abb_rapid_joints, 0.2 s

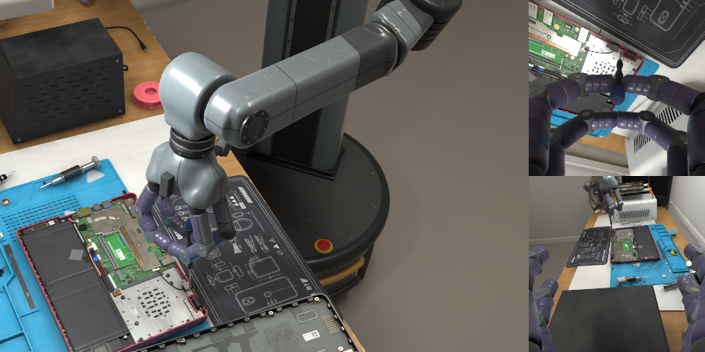R joints -19 29 44 113 -75 83 -146, 500 -374 261, 61 73 -29, 75 -66 -9, 151, tips 22 -87 176, 22 87 176, -22 87 176, -22 -87 176. L joints 82 9 -70 38 -113 86 100, 822 29 143, 16 -2 -99, 29 96 3, 4, tips 22 12 156, 22 -11 155, -22 -6 154, -22 7 154. Torso joints 558. Camera 1526 309 1039, -70 -17 -70, -31 95 9
T_ROB_R: MoveAbsJ [-18.6,29.1,44.3,113.4,-74.8,82.9,-146.2], vmax, fine, tool0;
T_ROB_R: g_MoveTo 151.3;
T_ROB_R: Set_thumb [22.1,-87.4,176.0];
T_ROB_R: Set_index [22.1,87.2,176.1];
T_ROB_R: Set_middle [-22.1,87.2,176.1];
T_ROB_R: Set_ring [-22.1,-87.2,176.1];
T_ROB_L: MoveAbsJ [82.3,8.8,-70.3,37.9,-112.6,86.4,99.6], vmax, fine, tool0;
T_ROB_L: g_MoveTo 3.9;
T_ROB_L: Set_thumb [22.3,12.3,155.7];
T_ROB_L: Set_index [22.1,-10.8,155.5];
T_ROB_L: Set_middle [-22.1,-6.5,153.6];
T_ROB_L: Set_ring [-22.1,6.6,154.0];
Set_torso [557.6];

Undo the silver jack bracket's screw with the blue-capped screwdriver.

T_ROB_R: MoveAbsJ [-18.6,29.2,44.2,113.4,-74.8,82.9,-146.1], vmax, fine, tool0;
T_ROB_L: MoveAbsJ [81.8,9.5,-69.6,39.9,-116.2,87.1,123.5], vmax, fine, tool0;
T_ROB_L: g_MoveTo 0.0;
T_ROB_L: Set_thumb [22.8,-0.8,147.8];
T_ROB_L: Set_index [21.1,12.3,139.6];
T_ROB_L: Set_middle [-22.1,10.6,142.2];
T_ROB_L: Set_ring [-22.1,-10.6,142.3];
